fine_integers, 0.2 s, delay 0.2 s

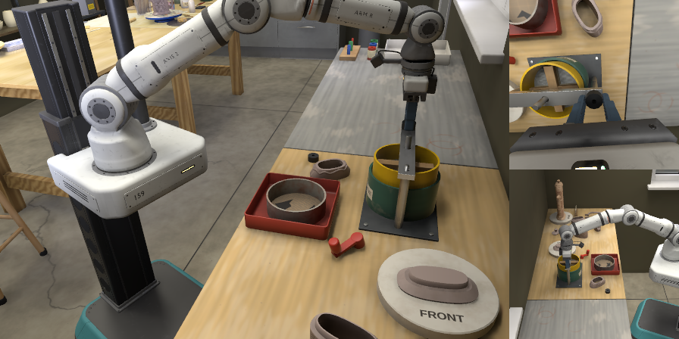R 619 449 171, 0 0 -100, -42 91 0, 31. Base. Camera 960 -452 594, -60 62 -51, 75 66 -6
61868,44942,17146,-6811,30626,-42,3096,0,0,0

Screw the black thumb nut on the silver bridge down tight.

61841,44945,17111,7672,30438,7,2292,0,0,0
